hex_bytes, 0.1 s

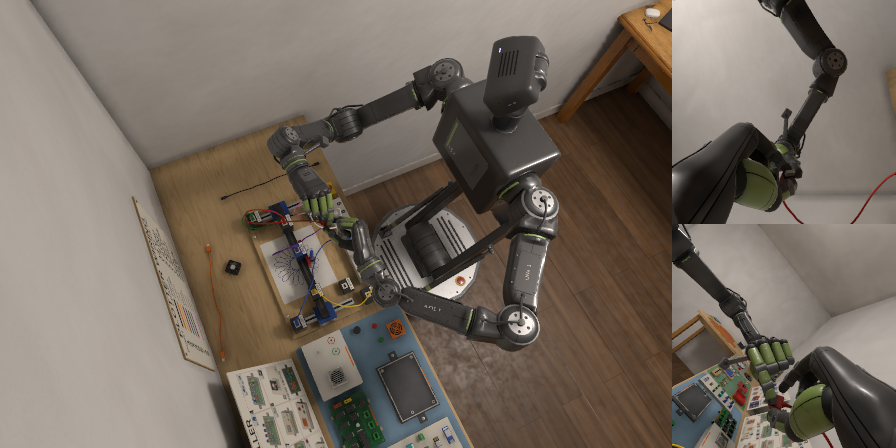R 6 1066 453, 22 67 -71, 48 -71 -52, 12, tips 16 27 125, 15 65 126, 6 44 67, -10 42 60, -21 41 54. L 17 1077 442, -89 21 42, -32 39 -87, 0, tips 15 -36 124, 16 -56 126, 6 -45 63, -10 -42 56, -22 -42 51. Base. Camera 1424, 3 92 38, 100 -3 0

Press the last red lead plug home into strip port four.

7FC8008047F58477F9E068008008008008008008007F78198008008007FD807811800800800800800800FFF800800800800800800800800800800800800800800800800800800
